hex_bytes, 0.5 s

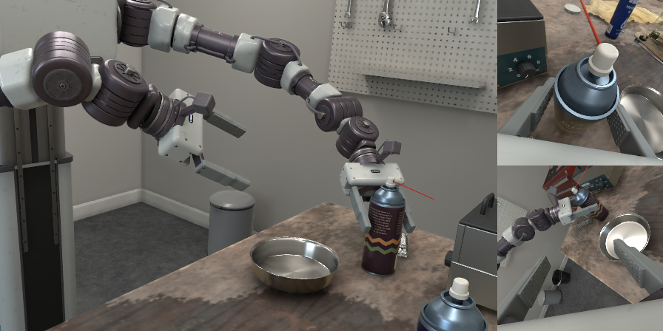R -4 211 782, 79 47 41, 9 57 -82, 104. L 271 336 813, 13 52 -85, -99 0 -15, 73. Camera 428, 2 28 96, 100 -6 0

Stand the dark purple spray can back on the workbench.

7FF7F98018008008000018237FF462800800800005
